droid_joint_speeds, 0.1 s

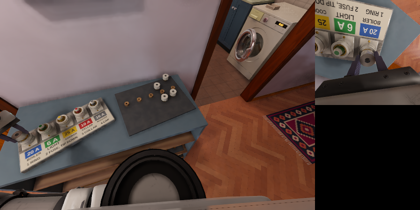R joints -96 92 94 61 87 87 159, 507 599 888, 0 0 -100, -83 56 0, 39. Torso joints 638. Base. Camera 243 -5 1421, 60 -4 -80, -6 -100 0

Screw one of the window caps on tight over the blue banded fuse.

[-0.01, 0.00, 0.00, 0.01, 0.00, 0.00, 0.00, 0.51, 0.000, 0.000, 0.000, 0.00]
